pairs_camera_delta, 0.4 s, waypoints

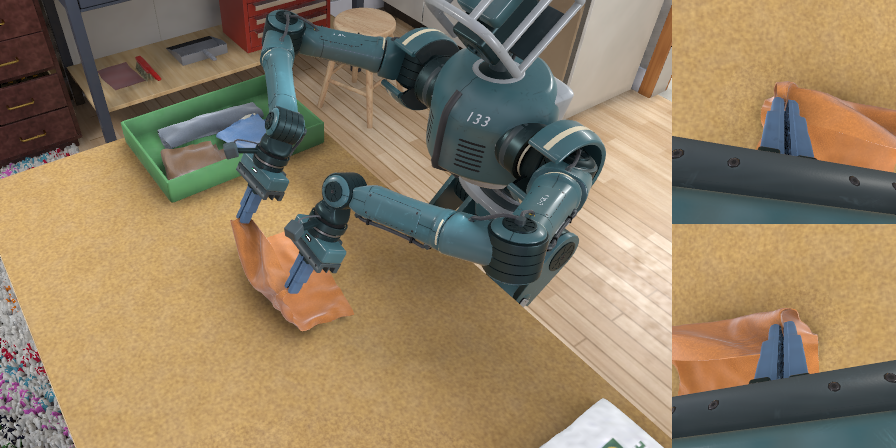R -186 -17 1279, -43 82 39, -56 -58 59, 3. L -77 111 1146, -44 80 40, -51 -59 62, 3. Base. Camera 999, 1 -73 -69

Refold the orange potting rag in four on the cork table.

R: position x=+67 y=+17 z=+71 rotation rx=-4.1 ry=-4.1 rz=+4.4 grip=+2 | L: position x=+68 y=+18 z=+71 rotation rx=-3.3 ry=-4.2 rz=+4.4 grip=+2 | base forward=+0 left=+0 turn_left=+0.0
